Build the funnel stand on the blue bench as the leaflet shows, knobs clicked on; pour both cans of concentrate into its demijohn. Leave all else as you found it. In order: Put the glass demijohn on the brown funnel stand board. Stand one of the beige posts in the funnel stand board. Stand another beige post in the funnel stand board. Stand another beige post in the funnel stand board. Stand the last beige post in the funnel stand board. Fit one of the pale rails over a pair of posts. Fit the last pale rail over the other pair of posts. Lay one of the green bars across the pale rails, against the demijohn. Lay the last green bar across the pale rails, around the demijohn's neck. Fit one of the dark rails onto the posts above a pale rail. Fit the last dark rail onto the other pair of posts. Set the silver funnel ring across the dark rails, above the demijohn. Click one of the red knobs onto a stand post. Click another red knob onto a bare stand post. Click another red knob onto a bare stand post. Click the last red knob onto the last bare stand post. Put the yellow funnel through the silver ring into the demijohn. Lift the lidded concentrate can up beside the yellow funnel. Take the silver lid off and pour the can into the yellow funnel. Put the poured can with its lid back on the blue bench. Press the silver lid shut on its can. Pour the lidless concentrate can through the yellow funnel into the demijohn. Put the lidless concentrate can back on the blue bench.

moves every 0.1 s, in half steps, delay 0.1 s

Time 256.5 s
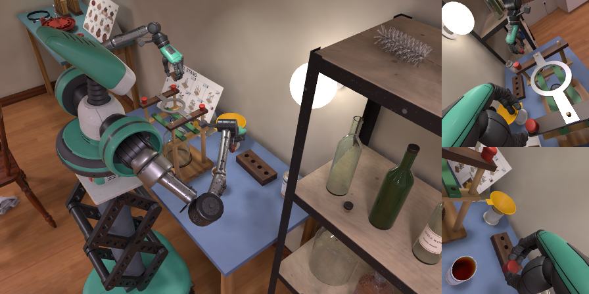C541 R511758550503600501523498597017t515532624i523563625m507564625r490543556l478542550e493739448 L449725630501600500420500560036t515479624i524428625m507427625r490460566l479460559e354703634

R418410518499458502500
R415412518499456502500
R411416520497456500500
R409420521497458500500
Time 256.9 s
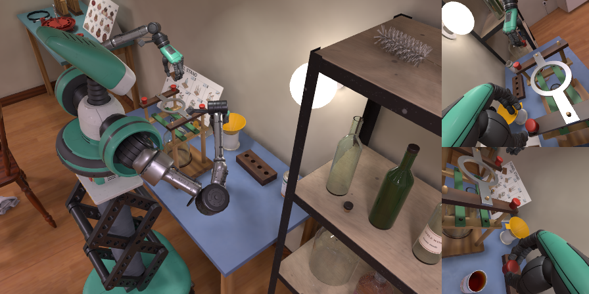C541 R494741554503600501493499600017t515532624i523563625m507564625r490543556l478542550e499736458 L449725630500600500420500560036t515479624i524428625m507427625r490460566l479460559e354703634

R405426523499458502500
R401434525498458503500
R396444524498458503500
R392460523498458503500
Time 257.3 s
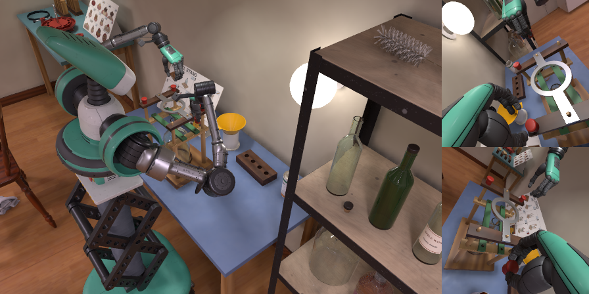C541 R472726559502600500462501592017t515532624i523563625m507564625r490543556l478542550e503732475 L449725630500600500420500560036t515479624i524428625m507427625r490460566l479460559e354703634

R392480523500458503500
R404506520500462503500
R425528516500470503500
R454544508500480503500
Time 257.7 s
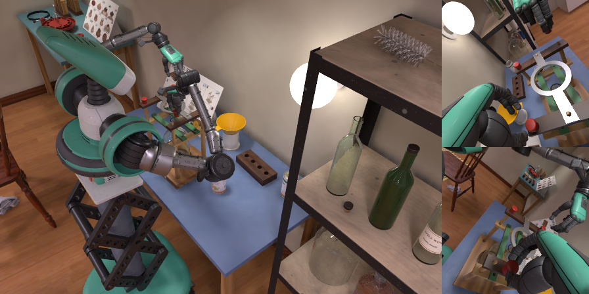C541 R454729563501600500440500580017t515532624i523563625m507564625r490543556l478542550e501733488 L449725630501600500420500560036t515479624i524428625m507427625r490460566l479460559e354703634

R480548503500490503500
R496532499
R500512500
hold
